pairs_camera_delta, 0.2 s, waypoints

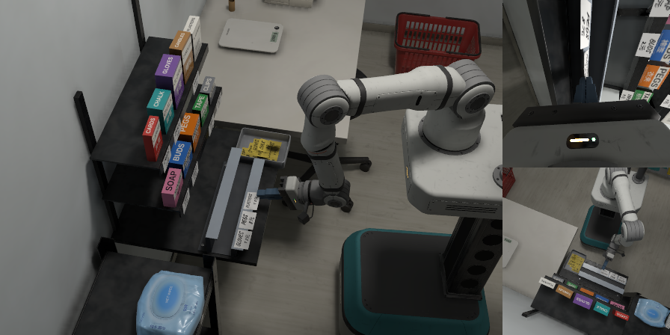R 31 78 1790, -91 5 40, -36 -55 -75, 0. Camera 1446, 0 -65 -76

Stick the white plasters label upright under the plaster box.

position x=+0 y=-3 z=-3 rotation rx=-0.1 ry=+0.0 rz=+0.0
